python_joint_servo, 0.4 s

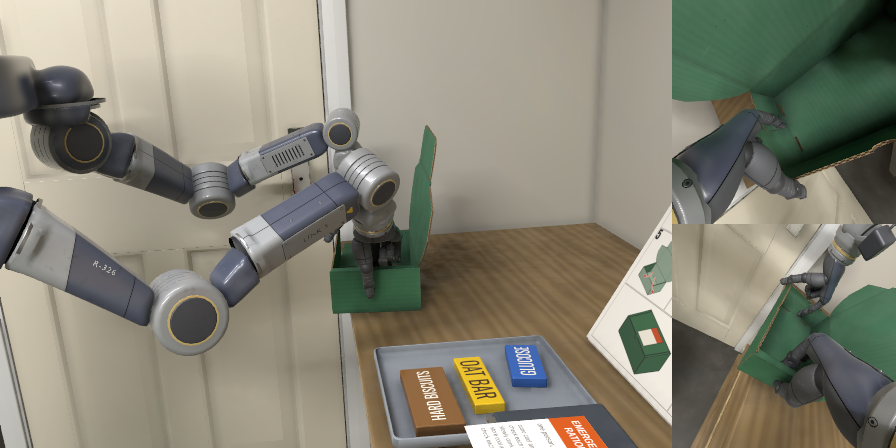R joints -22 57 -5 54 35 -87 -51, 554 117 862, 2 2 -100, 15 99 2, 4, tips 15 32 123, 22 50 126, 6 51 124, -10 44 55, -22 41 51. L joints 41 64 -54 70 41 -100 8, 546 340 863, -43 13 -89, -90 -4 43, 96, tips 15 9 123, 23 -99 126, 6 -106 126, -10 -40 66, -21 -39 60. Torso joints 504. Base. Camera 471 -860 1247, 3 96 -27, 100 -5 -6
right.servo_j([-0.376, 0.989, -0.085, 0.942, 0.607, -1.513, -0.895])
right.gripper.move(0.004)
right.move_thumb(0.015, 0.032, 0.123)
right.move_index(0.022, 0.050, 0.126)
right.move_middle(0.006, 0.051, 0.124)
right.move_ring(-0.010, 0.044, 0.055)
right.move_little(-0.022, 0.041, 0.051)
left.servo_j([0.724, 1.120, -0.948, 1.222, 0.714, -1.753, 0.147])
left.gripper.move(0.096)
left.move_thumb(0.015, 0.009, 0.123)
left.move_index(0.023, -0.099, 0.126)
left.move_middle(0.006, -0.106, 0.126)
left.move_ring(-0.010, -0.040, 0.066)
left.move_little(-0.021, -0.039, 0.060)
torso.move(0.504)
base.move(0.000, 0.000, 0.000)

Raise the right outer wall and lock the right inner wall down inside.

right.servo_j([-0.366, 0.952, -0.076, 0.908, 0.606, -1.481, -0.920])
right.gripper.move(0.000)
right.move_thumb(0.017, 0.044, 0.120)
right.move_index(0.022, 0.044, 0.122)
right.move_middle(0.006, 0.046, 0.122)
right.move_ring(-0.010, 0.044, 0.056)
right.move_little(-0.021, 0.041, 0.051)
left.servo_j([0.717, 1.124, -0.949, 1.208, 0.716, -1.752, 0.145])
left.gripper.move(0.095)
left.move_thumb(0.015, 0.008, 0.124)
left.move_middle(0.007, -0.106, 0.126)
torso.move(0.503)
